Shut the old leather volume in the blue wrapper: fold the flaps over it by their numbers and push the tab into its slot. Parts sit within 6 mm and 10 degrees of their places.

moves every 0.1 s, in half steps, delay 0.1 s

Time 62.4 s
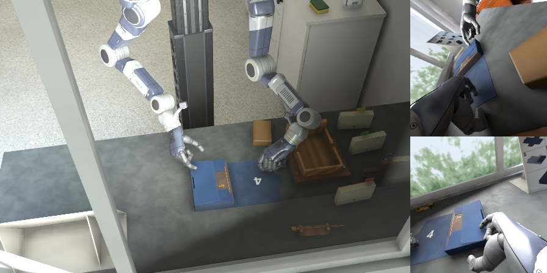C548 R486808504573566483469509405045t514506621i515588622m506544575r490540566l479539560e407759596 L553821498497597474595511529017t517476606i517430608m506457574r490460566l479461560e546769581

L490506499
L487506499t500501501
L487506499
L490506499t501501501
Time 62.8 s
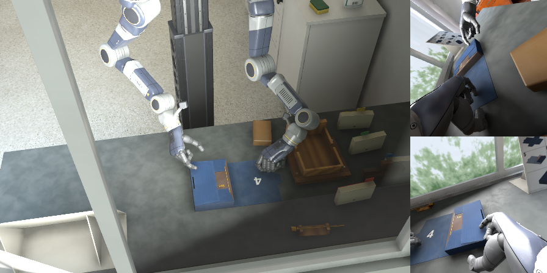C548 R486808504573566483469509405045t514506621i515589622m506544575r490540566l479539560e407759596 L551821497498596474595510529017t516476606i517430608m506457574r490460566l479461560e546769582

Ri498507499 L491504501
L494498502
L496488501
L497470499497500507500
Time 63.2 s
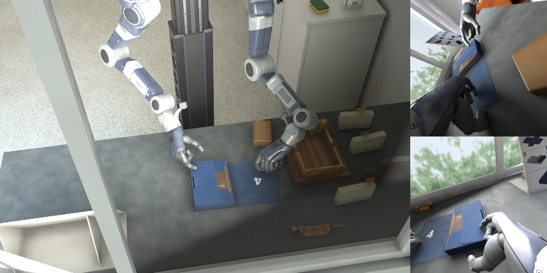C548 R486808504573566483469509405044t514506621i515588622m506544575r490540566l479539560e407759596 L550821497497597474595510529018t517476607i517430608m506457574r490460566l479461560e546769582

L496454501496500512500
Ri497507500 L493450500497500514500
L490450499497500514500
L486450497494500513500
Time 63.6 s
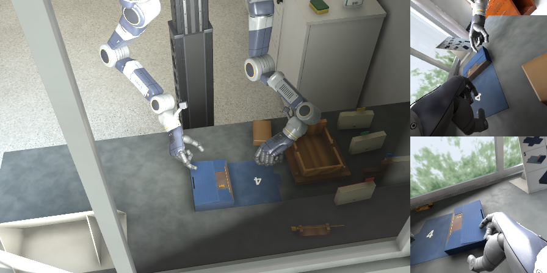C548 R486808504573566483469510405045t514506621i515588622m506544575r490540566l479539560e407759596 L548811497490595472594519528018t517477607i517430608m506457574r490460566l479461560e546769582

L482452498496500512500
L477456498498502511500
L475458498498502511500
L471460495498500508500
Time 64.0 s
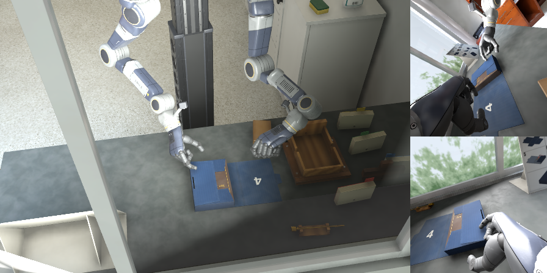C548 R486808504573566483469509405045t514506621i515588622m506544575r490540566l479539560e407759596 L544800497481593469592528527018t517477607i517430608m506457574r490460566l479461560e545769582

Ri496507500 L466462496
Ri496507499 L462468496499500503500
L466472496
L500470500
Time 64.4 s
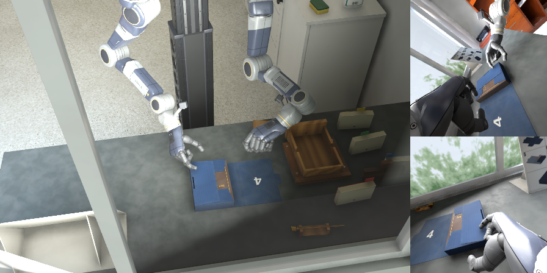C548 R486808504573566483469509405045t514506621i515588622m506544575r490540566l479539560e407759596 L536793496478592468591531527018t517477607i517430608m506457574r490460566l479461560e544769583

L534470501i500499500
L548488500e504492476
L546512494501500497500t500501500
Ri497507500 L540532488501500494500
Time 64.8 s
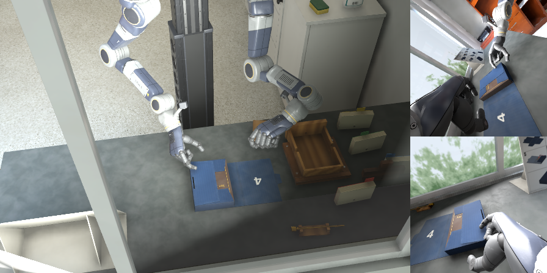C548 R486808504573566483469509405045t514506621i515588622m506544575r490540566l479539560e407759596 L543789496478592468591531527019t517477607i517429608m506457574r490460566l479461560e545769580

L537544483501500494500t499502500i499498500
L531548482501500494500
L530552483501500494500t500502500
L527554483501500494500i500499500
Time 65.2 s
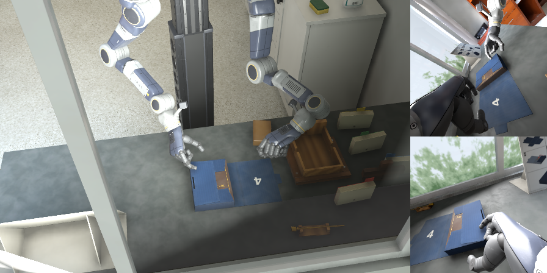C548 R486808504573566483469509405045t514506621i515588622m506544575r490540566l479539560e407759596 L551798492482593469592527527021t516479607i517427608m506457574r490460566l479461560e547767576

L521556481501500494500t500502500i500498500
L519556481501500494500
L514558481501500494500i500498500
L511556483501498494500t500501500
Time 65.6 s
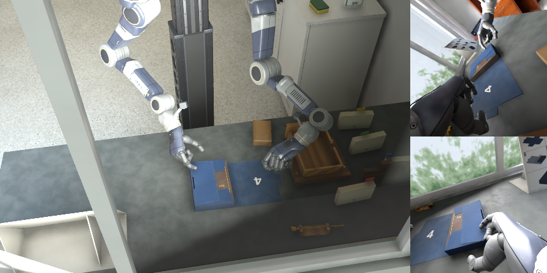C548 R486808504573566483469509405045t514506621i515588622m506544575r490540566l479539560e407759596 L555811488485594470593524527024t516481607i516426608m506457574r490460566l479461560e550765571

L507550486
L505532490501500497500
L504514495
Lt499502500
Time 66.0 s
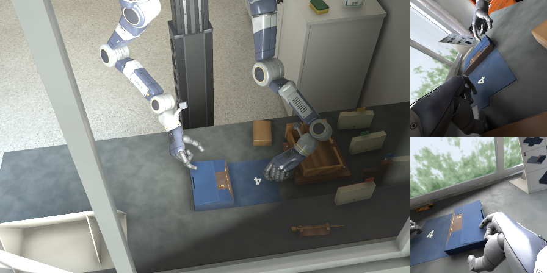C548 R486808503573566483469509405045t514506621i515588622m506544575r490540566l479539560e407759596 L557820485487595471594521528024t517480607i516425608m506457574r490460566l479461560e552763568

hold
Ri497507500
Lt499503500
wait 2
Ri498507500 L501498516501500497500t499501500i500502499
L499496532503500493500t500496499i501506498m500500498r500500498l500500498
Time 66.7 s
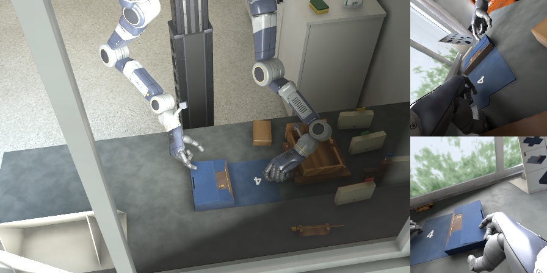C548 R486808503573566483469509405044t514506621i515588622m506544575r490540566l479539560e407759596 L557820486488595471594521528024t516480606i516425608m506457574r490460566l479461560e552763568

L497494540503500491500t501490498i502512496m500500497r500500497l501500497
Rt501499500 L497492540502500492500t502487497i502513496m500500497r500500497
Ri497508499 L497494540502500492500t502484495i502515494m500500497r500500497l501499497
L495494537503500493500t500505502i499494503m500500502r500500502l500500502
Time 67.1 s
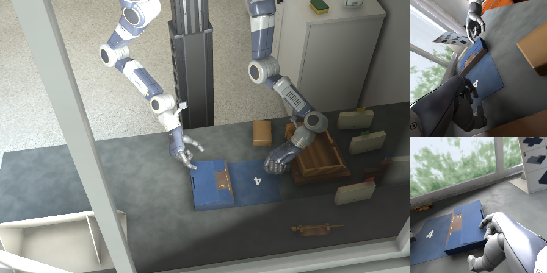C548 R486808504573566483469509405045t514506621i515588623m506544575r490540566l479539560e407759596 L557819494494596472595514529006t517469604i518438604m506457571r490460563l479461557e549767575

Rt499500500 L490488521502500496500i498490505m500500502r500500502l500500502
L484486505
Rt501500500 L483498499m500500502r500500502l500500501
Rt501500500 L486512497l500500501
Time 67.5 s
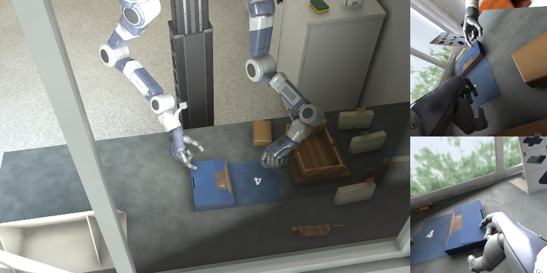C548 R486808504573566483469509405045t514506621i515588622m506544575r490540566l479539560e407759596 L554817498497596473595511529016t517475606i517431607m506457573r490460565l479461559e547769581

L493518497
L497516499
L500516500
Ri496507500 L500516500
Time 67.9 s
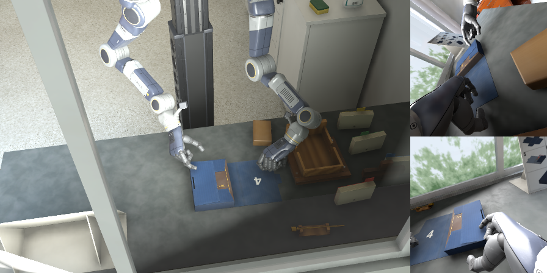C548 R486808504573566483469509405045t515506621i515588622m506544575r490540566l479539560e407759596 L553820497497596474595511529017t517476606i517430608m506457574r490460566l479461559e546769581

L497508499
Rt498500500i496507499 L490506499t500501501
Rt499500500 L487506499
Rt500500499 L487506499
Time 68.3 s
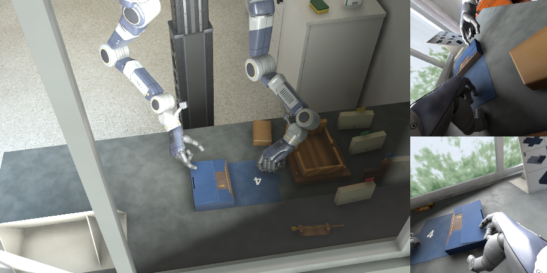C548 R486808504573566483469509405045t514506621i515589622m506544575r490540566l479539560e407759596 L552821497497596473595511529017t516476606i517430608m506457574r490460566l479461560e546769582

Rt501500500 L488506500
L491504501t501501502
Rt499500500 L494498502
L496490501
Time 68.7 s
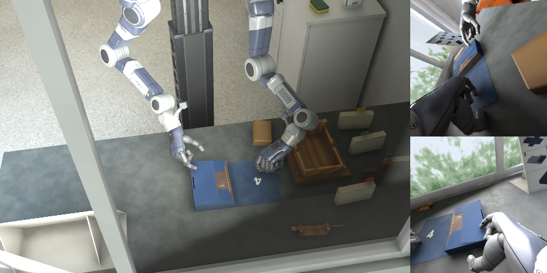C548 R486808504573566483469509405045t515506621i515589622m506544575r490540566l479539560e407759596 L550821497497596474595511529018t516476606i517430608m506457574r490460566l479461560e546769582

Ri497506500 L497472499499500506500
Rt501499500 L497454499498500511500t500500499
Rt501499500 L493448500497500514500
L490452499496500512500
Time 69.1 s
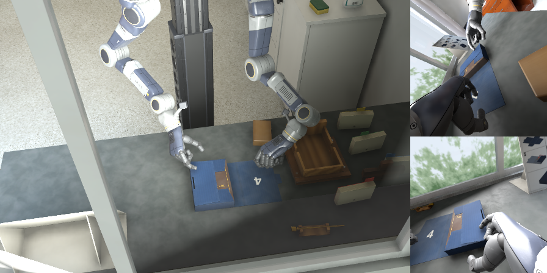C548 R486808503573566483469509405045t514506621i515588622m506544575r490540566l479539560e407759596 L549814497492596473595516528018t517477607i517430608m506457574r490460566l479461560e546769582

L493470500497502509500
hold
L502500499500500500500
hold
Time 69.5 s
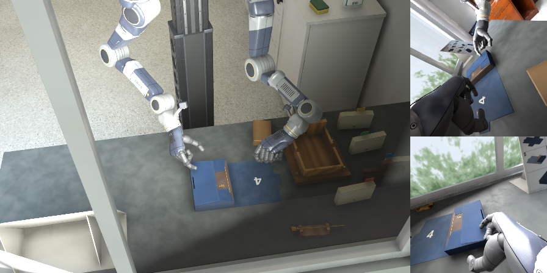C548 R486808503573566483469509405045t515505621i515588622m506544575r490540566l479539560e407759596 L548808497487595471594522527018t517477606i517430608m506457574r490460566l479461560e546769582

L499496498
L492480498499500506500
L483462499498500511500
L477456498498500511500
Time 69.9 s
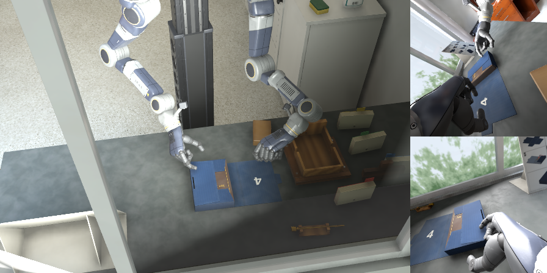C548 R486808503573566483469509405045t515505621i515588622m506544575r490540566l479539560e407759596 L547805497485594470593524528018t517477606i517430608m506457574r490460566l479461560e546769582

L475458498497500509500
L470460498497500507500
L466464499499500506500
L462468496
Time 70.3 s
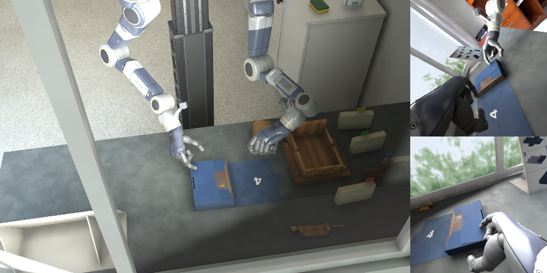C548 R486808503573566483469509405045t515505621i515588622m506544575r490540566l479539560e407759596 L540796496479592468591530527018t517477606i517430608m506457574r490460566l479461560e545769582

L466470496
Ri498507500 L499470498
L534472501i500499500
L549488499
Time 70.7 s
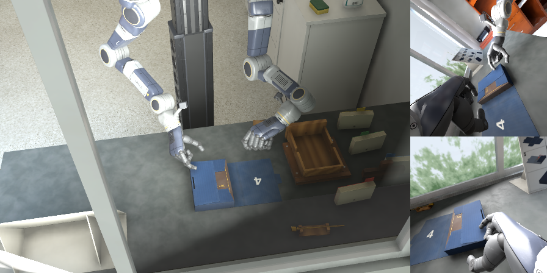C548 R486808504573566483469509405045t515505621i515588622m506544575r490540566l479539560e407759596 L537789496478592468591531527018t517477606i517430608m506457574r490460566l479461560e544769582

L546510494501500497500t500501500i500498500
Rt499500500 L542530487502500496500
L537544483502500496500t500502500i500498500
Ri497506499 L531550482501500494500e506492480
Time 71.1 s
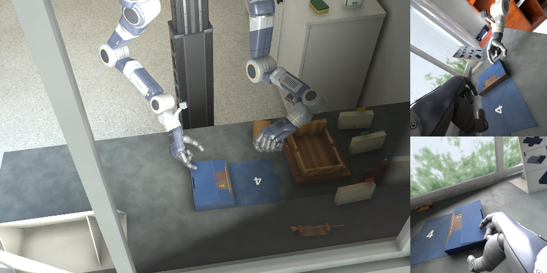C548 R486808504573566483469509405045t514505621i515588622m506544575r490540566l479539560e407759596 L547793494480593469592529527020t517478606i517428608m506457574r490460566l479461560e547768578

L530552483501500494500t500502500e504492481
L524552482501500494500i500499500
L522556483501500494500t499502500i499498500
L517558482501500494500
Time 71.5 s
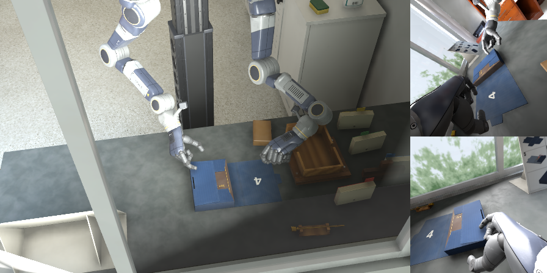C548 R486808503573566483469510405045t514505621i515588622m506544575r490540566l479539560e407759596 L553804490483594470593526527023t517480606i517427608m506457574r490460566l479461560e549766573

Ri496507500 L515558483501500494500
L512554482501500494500t500501500i500499500
L508550483501498494500
Rt501500500 L505532490
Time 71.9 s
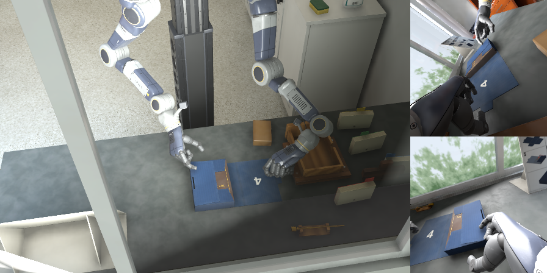C548 R486808503573566483469509405045t514505621i515588622m506544575r490540566l479539560e407759596 L556817486486595471594522528025t516481606i516425608m506457574r490460566l479461560e552764569

L502514496499500498500
L502504499
Lt499502500
hold
Lt499503501
hold
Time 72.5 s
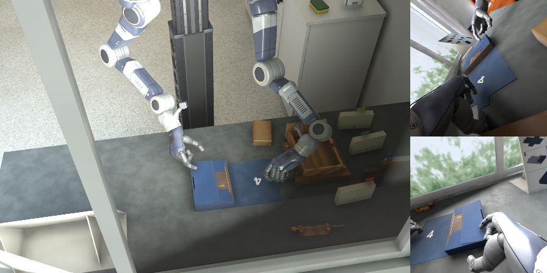C548 R486808504573566483469509405045t515505621i515588622m506544575r490540566l479539560e407759596 L557820485488595471594521528024t517480606i516425608m506457574r490460566l479461560e552763568

hold
Rt499500500i497506500 L499498517501500497500t499501500i500502500
L499496534503500493500t500496499i501506498m500500498r500500498l500500499
L498496542503500491500t501489497i502512496m500500497r500500497l500500497
L497494540502500492500t501487496i502513495m500500497r500500497l501500497
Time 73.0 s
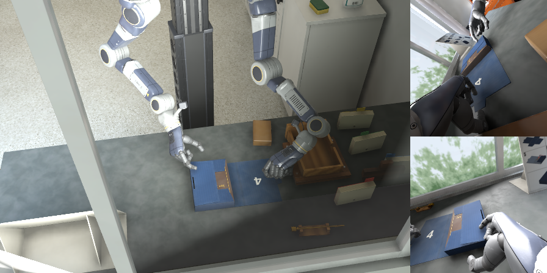C548 R486808503573566483469509405045t514505621i515588622m506544575r490540566l479539560e407759596 L557820490491596472594517528019t516477606i517429606m506457573r490460565l479461559e551765571

L496494538502500492500t502483494i503515494m500500497r500500497l501499497
L495492537503500493500t500506503i499494504m500500502r500500502l500500502
L490488521502500496500t500511504m500500502r500500502l500500502
L484486505
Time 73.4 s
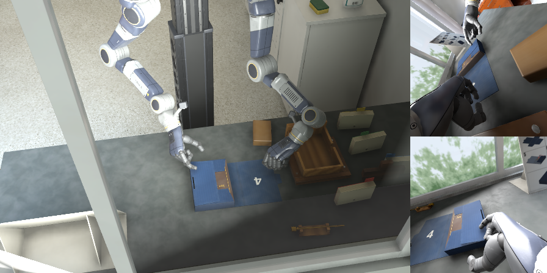C548 R486808503573566483469509405045t514505621i515588622m506544575r490540566l479539560e407759596 L556818498497596474595511529006t517468604i518437605m506457572r490460564l479461557e548768580

Rt501500500i497507499 L483498499m500500502r500500502l500500502
L487512499
L492518498
L497518499
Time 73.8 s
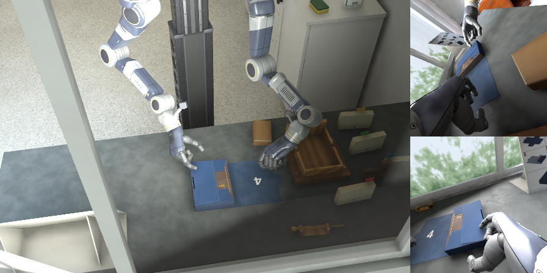C548 R486808503573566483469509405045t514505621i515588622m506544575r490540566l479539560e407759596 L553818498497596474595511529018t517476606i517430608m506457574r490460566l479461560e547769582

L500516500
L500514500
Rt499500500 L496508501
Ri497506500 L490508499
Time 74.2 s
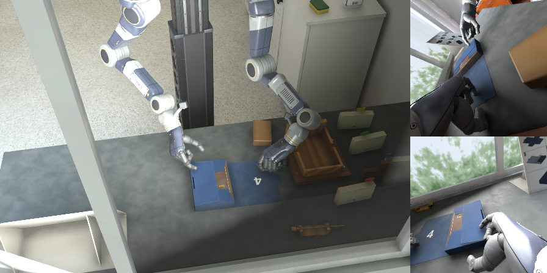C548 R486808504573566483469509405046t515505621i515589622m506544575r490540566l479539560e407759596 L553821498497596474595511529017t517476605i517430608m506457574r490460566l479461560e547769582

L487506499t500500501
L487506499
L490506499
L491506501t501501502
